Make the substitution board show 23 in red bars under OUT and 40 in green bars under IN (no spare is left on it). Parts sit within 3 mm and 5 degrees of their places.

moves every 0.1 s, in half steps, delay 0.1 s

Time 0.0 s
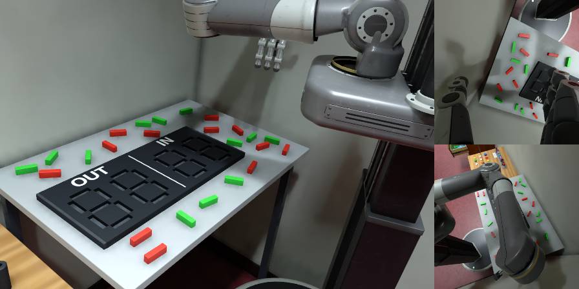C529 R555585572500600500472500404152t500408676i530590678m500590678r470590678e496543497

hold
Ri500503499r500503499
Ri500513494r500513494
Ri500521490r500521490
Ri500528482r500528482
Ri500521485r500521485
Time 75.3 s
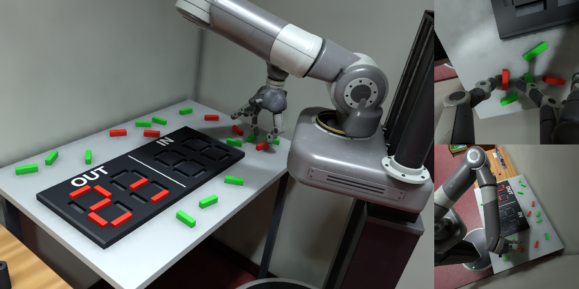C529 R555646545496600503439495579037t500468676i530624657m500528678r470625657e494534480

R505502504
hold
hold
R496512498500498500500t500504500m500496500
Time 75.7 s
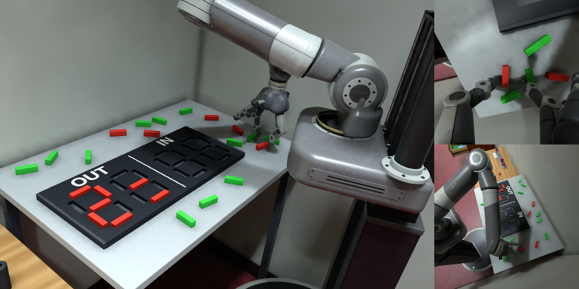C529 R557646547497600504439495579037t500468676i530624657m500528678r470625657e495535482

R495524496t500505500
R497526499502498499500t500505500m500496500
R500522500t500505500m500496500
R499516498t500505500m500496500
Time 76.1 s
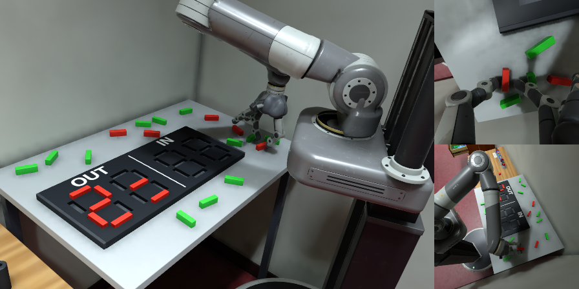C529 R556650546497600504438495578030t500472676i530624657m500525678r470625657e494538482

R500508500t500505500m500496500
R500504500t500505500m500496500
Rt500505500m500496500
Rt500505500m500496500
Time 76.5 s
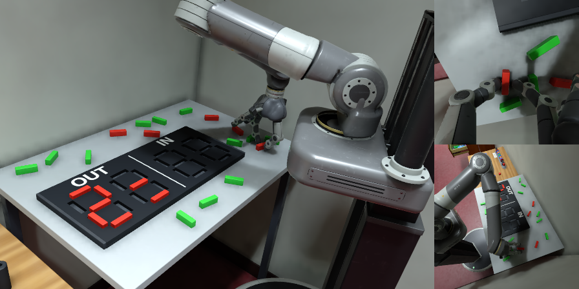C529 R556653546497600504438495578020t500477676i530624657m500521678r470625657e493540483

Rt500505500m500496500
Rt500505500m500496500
Rt500502499m500497499
Rt500505497i500496504m500491496r500496504
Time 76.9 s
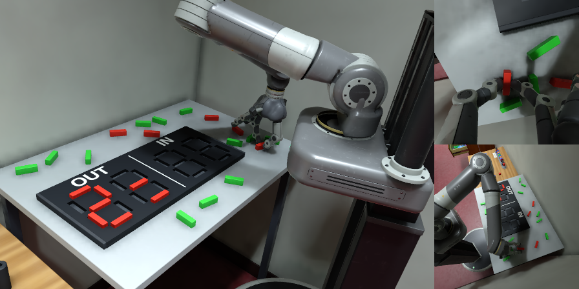C529 R556653546497600504438495578013t500482676i530624657m500518678r470625657e493540483

R500496500t500509496i500493506m500484493r500493506
R500488500t500511496m500483493r500493506
R500474500i500492506r500492506
R497462499i500492506r500492506e501478483
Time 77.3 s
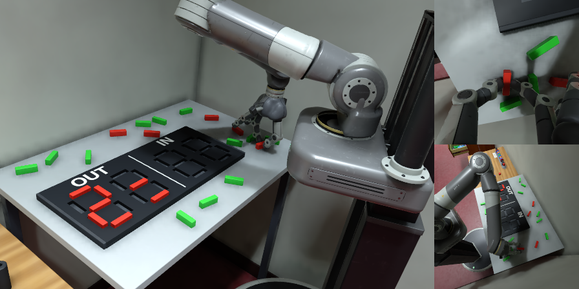C529 R556652546497600504438495578011t500482675i530619662m500516677r470619662e494539482

R482458490t500510496i500492506r500492506
R463462478500498500500i500492505r500492505
R440470464500494500500i500492505r500492505
R422480454499494498500i500492505r500492505
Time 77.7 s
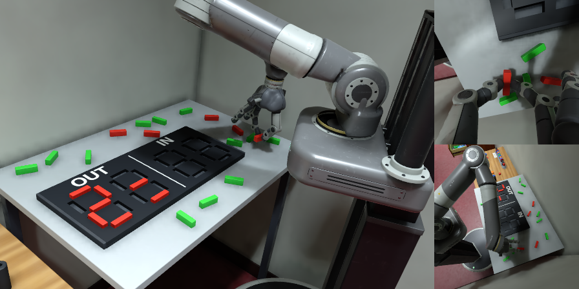C529 R552643544497600505437494578010t500483675i530610668m500516677r470611668e493533474

R413490445497494499500i500492505r500492505e494502387
R409498443498494501500
R407502444498494501500
R407500444498494501500
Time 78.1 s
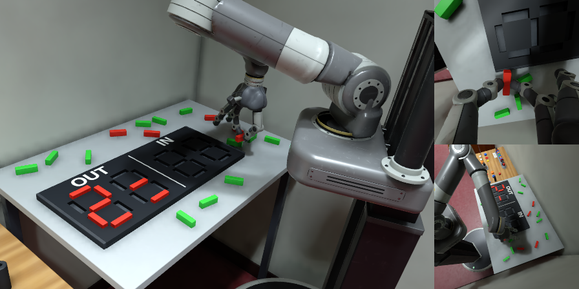C529 R533641532497600504434495575010t500483675i530601674m500516677r470601674e493532450

R407500444500492500500e518512402
R407500444500492500500e520516410
R407500444498494501500e522514421
R408500446498494501500
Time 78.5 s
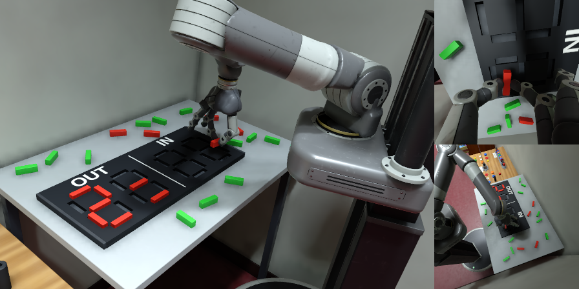C529 R513641520498600504430496571010t500483675i530600675m500516677r470600675e496535427

R408500446498494501500
R407500444498494501500
R407500444498492501500e520518453
R407500444500492500500
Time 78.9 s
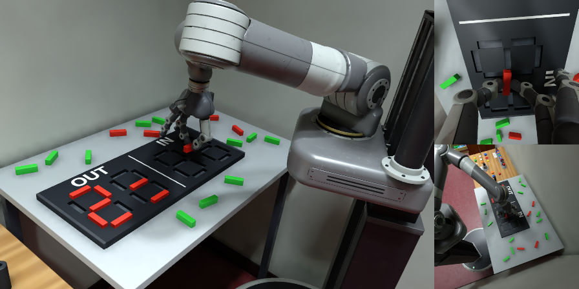C529 R492641507498600503427496568010t500483675i530600675m500516677r470600675e502537413

R407500444500494500500
R407500444498494501500
R408502446498494501500e507518481
R410502445498494501500e504524484
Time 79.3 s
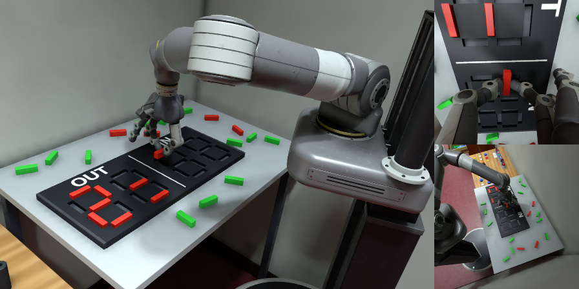C529 R471641495498600502423497564010t500483675i530600675m500516677r470600675e505541405

R414508447498494501500e499526491
R421514452498494501500
R440520464500494500500
R458520474
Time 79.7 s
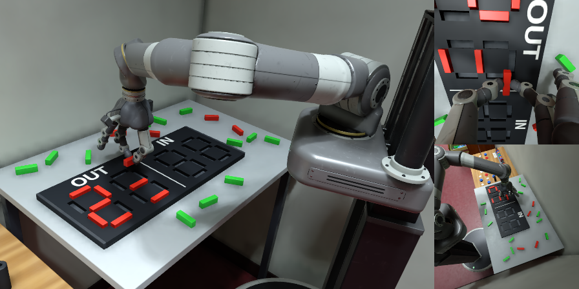C529 R452642483499600502421498561010t500483675i530600675m500516677r470600675e506547403

R476514487
R487506494
hold
R500502500
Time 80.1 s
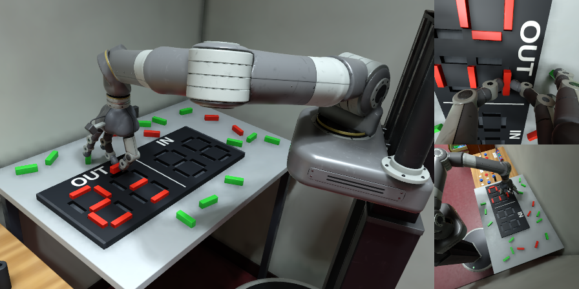C529 R446646479499600502420498560010t500483675i530600675m500516677r470600675e505550403

R500502500498498501500
hold
hold
hold
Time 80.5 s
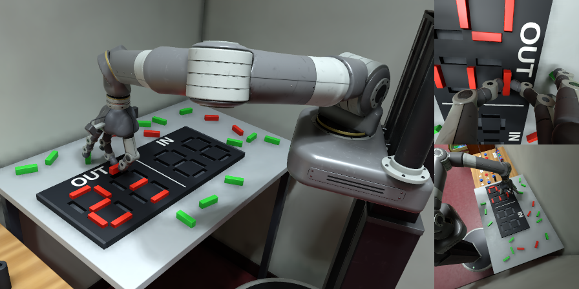C529 R446646479499600501419498559010t500483675i530600675m500516677r470600675e505550403

R503504501501502502500
R504510500502502503500
R503512498
R502510499
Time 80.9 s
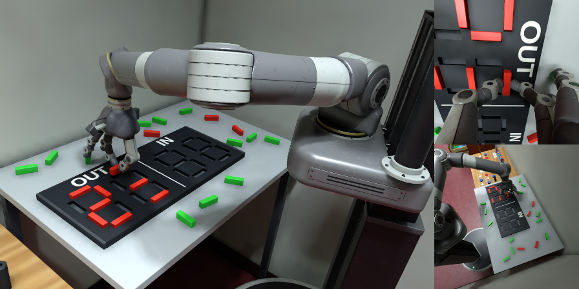C529 R446647479497600502420497560010t500483675i530600675m500516677r470600675e505551402

R500510500
R500508500
R500506500
R501506502
